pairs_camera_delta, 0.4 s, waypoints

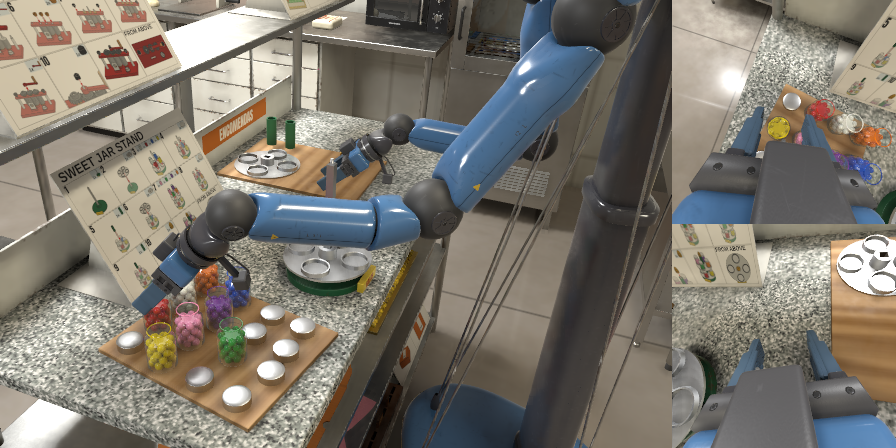R -26 -116 1544, -79 48 37, 11 -49 87, 62. L -299 113 1007, -66 57 49, 23 -47 85, 55. Base. Camera 1623, 4 -87 -50

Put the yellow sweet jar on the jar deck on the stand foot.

R: position x=-2 y=+37 z=+21 | L: position x=-3 y=+43 z=+25 rotation rx=+0.0 ry=+0.0 rz=+0.0 | base forward=+0 left=+0 turn_left=+0.0
